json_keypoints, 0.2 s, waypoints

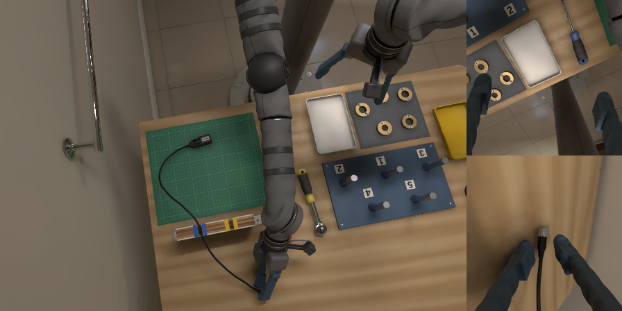R 877 -189 26, 75 -16 -64, 66 19 73, 25. L 416 2 299, 0 0 -100, -46 -89 0, 124. Camera 726 -260 953, -23 0 -97, 2 100 0
{"right": {"points": [787.3, -169.2, 102.4, 862.6, -193.0, 9.3, 892.2, -184.6, 41.8]}, "left": {"points": [416.0, 2.2, 418.6, 382.9, -61.8, 298.7, 449.2, 66.0, 298.5]}}

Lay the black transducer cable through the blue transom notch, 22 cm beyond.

{"right": {"points": [786.7, -171.0, 103.7, 859.9, -195.0, 8.4, 892.9, -185.6, 44.4]}, "left": {"points": [416.0, 2.1, 418.6, 382.9, -61.9, 298.7, 449.2, 65.9, 298.5]}}
